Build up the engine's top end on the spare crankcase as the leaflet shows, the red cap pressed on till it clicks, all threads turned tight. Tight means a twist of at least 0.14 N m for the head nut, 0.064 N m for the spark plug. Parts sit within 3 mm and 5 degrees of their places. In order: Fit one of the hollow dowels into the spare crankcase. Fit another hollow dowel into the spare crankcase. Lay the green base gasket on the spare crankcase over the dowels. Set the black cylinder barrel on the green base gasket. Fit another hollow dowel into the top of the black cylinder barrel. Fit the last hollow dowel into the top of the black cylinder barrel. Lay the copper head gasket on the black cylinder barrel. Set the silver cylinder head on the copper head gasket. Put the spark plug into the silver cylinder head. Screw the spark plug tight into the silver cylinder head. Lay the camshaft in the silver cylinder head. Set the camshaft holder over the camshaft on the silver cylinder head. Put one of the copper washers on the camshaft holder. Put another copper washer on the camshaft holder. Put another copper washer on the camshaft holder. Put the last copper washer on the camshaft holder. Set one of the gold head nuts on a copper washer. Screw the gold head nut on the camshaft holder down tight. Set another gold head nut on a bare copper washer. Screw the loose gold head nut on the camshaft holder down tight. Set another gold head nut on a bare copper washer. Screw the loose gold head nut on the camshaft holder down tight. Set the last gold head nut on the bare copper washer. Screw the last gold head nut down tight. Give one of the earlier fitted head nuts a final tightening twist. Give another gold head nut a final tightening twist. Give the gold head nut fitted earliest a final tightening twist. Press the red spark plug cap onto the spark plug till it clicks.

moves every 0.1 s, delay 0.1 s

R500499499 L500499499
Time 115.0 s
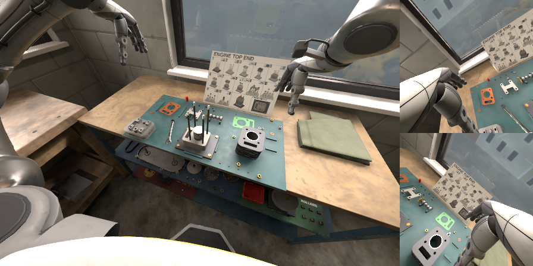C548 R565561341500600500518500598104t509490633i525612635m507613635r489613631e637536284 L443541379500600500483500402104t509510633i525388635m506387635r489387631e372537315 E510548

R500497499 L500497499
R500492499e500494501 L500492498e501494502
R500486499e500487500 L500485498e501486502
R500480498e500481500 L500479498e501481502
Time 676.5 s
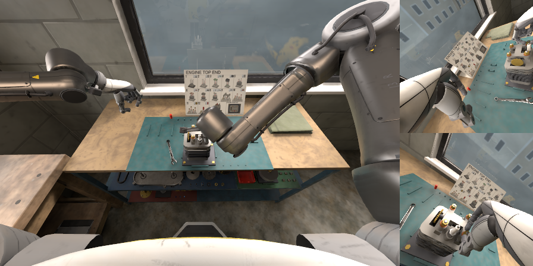C550 R506615343500600503492497600004t517535622i519564622m507547574r489544566e588522330 L428593364500600500442500419013t516470623i518428624m507453580r489456571e355524279 E500550

R501500499500452502500t500501500i499502502e546498480
R502499500500461502500t500504499i500499500m500500504r500500504
R502499500500495501500t501506498i501495497m500501498r500500497
R501499499500529501500t500507498i501493497m500500496r500500497e482507511
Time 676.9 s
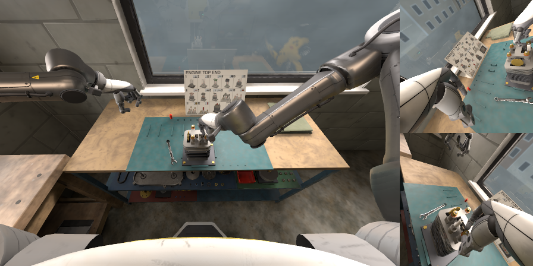C550 R506616343498600503438497579003t517536622i519565623m507546579r489544571e599522324 L427594364500600500442500419013t516470623i518428624m507453580r489456571e355524278 E500550

R499499498500545501500t501506498i501495498r500500497
R499499498500548500500t500507499m500500497r500500497e453503519
R499499498500548500500t501507498i501496499m500500497
R499499498501548499500t500507498m500500497r500500497e447501515
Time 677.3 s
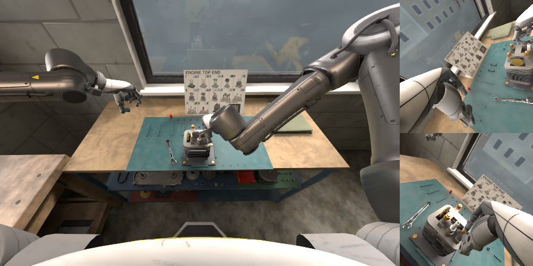C550 R507615343498600503496497600001t518537622i519562622m507547575r489544566e583524331 L427594364500600500442500419013t516470623i518428624m507453580r489456571e355524278 E500550

R499499499500548499500t500507498m500500497r500501497
R499499499500539498500t500505499r500500498e459501507
R499499499500506498500t500502500i500499500m500500501r500500501
R500499500501472499500t500499500i500501500
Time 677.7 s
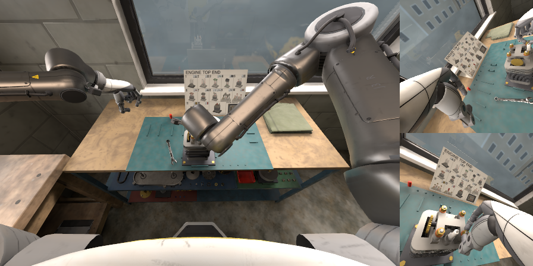C550 R507615342500600503551497586001t518538622i519563623m507547571r489544563e571524334 L427593364500600500442500419013t516470623i518428624m507453580r489456571e356524279 E500550

R503499499501456500500e539498491
R504500498500453500500t500499499i500501499
R502500499500453501500t500499500i500501500e552499485
R501499500500452501500t500502500i499500501m500500507r500499506
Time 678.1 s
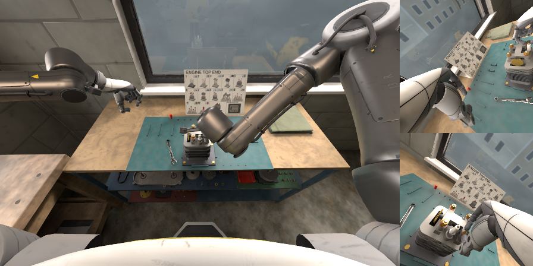C550 R506615343500600503491497600004t517535622i519564622m507547573r489544565e588523330 L428593364500600500442500419013t516470623i518428624m507453580r489456571e355524279 E500550

R501499500500452501500t501505499i500497500m500500505r500500505
R502499500499462501500t501508498i501494498m500501501r500501500e534496483
R503499500499495502500t501509497i501493497m500500496r500500497
R501499500500529502500t501508498r500500497e482506510
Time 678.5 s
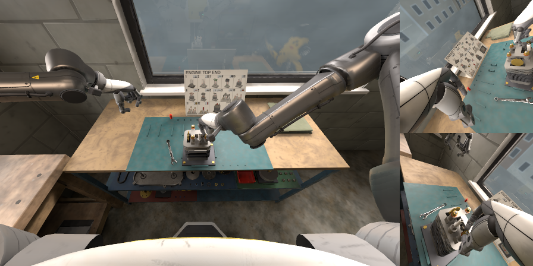C550 R506616343499600502438497579001t518537622i519563623m507547577r489544568e600523324 L427594364500600500442500419013t516470623i518428624m507453580r489456571e355524279 E500550

R500500499500545501500t501507498m500500497r500500497
R499500498500548500500t501507498i501494498m500500497r500500497e452503520
R500499499500548499500t501508498m500500497r500501497
R500499499500548499500t501508498m500500497r500501497e447501515
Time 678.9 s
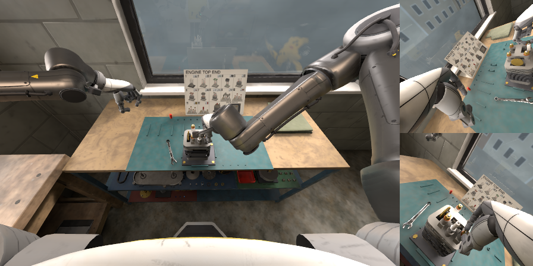C550 R507615343498600503496497600001t518538622i519562623m507547572r489544564e584524332 L427593364500600500442500419013t516470623i518428624m507453580r489456571e355524279 E500550

R500499498501548499500
R500499498501539498500t500506498i500496498e460503508
R500500499500506498500t500502499i500499499m500500501r500500501
R500500500500472499500t500499500i500500499r500499502
